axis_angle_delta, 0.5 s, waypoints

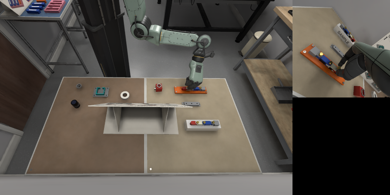R 519 75 58, -16 -14 -98, 66 -75 0, 4, tips 19 38 149, 22 69 151, 8 54 76, -14 51 68. Base. Camera 610 -483 741, -31 40 -86, 77 64 2

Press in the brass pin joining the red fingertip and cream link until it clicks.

position: -1.4 1.6 2.0; rotation: 0.39 -0.92 0.01 1.0; gripper: 1.0; thumb: 0.0 -0.3 0.0; index: -0.1 0.6 0.0; middle: 0.0 0.1 0.5; ring: 0.0 -0.1 0.6
base: 0.0 0.0 -0.1
